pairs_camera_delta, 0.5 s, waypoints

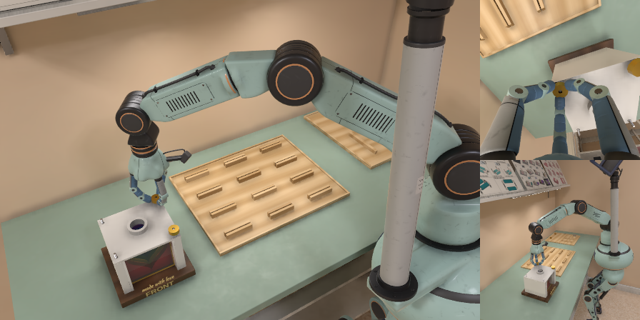R -213 92 1046, 3 77 64, -35 61 -71, 20, tips 0 -18 146, 16 8 147, -16 9 146. Base. Camera 876, -4 -78 -62

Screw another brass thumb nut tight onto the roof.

position x=+0 y=-1 z=-1 rotation rx=+2.2 ry=+47.0 rz=+38.3 grip=-15 thumb thumb_x=+0 thumb_y=+8 thumb_z=-4 index index_x=-15 index_y=-7 index_z=-7 middle middle_x=+12 middle_y=-6 middle_z=-6
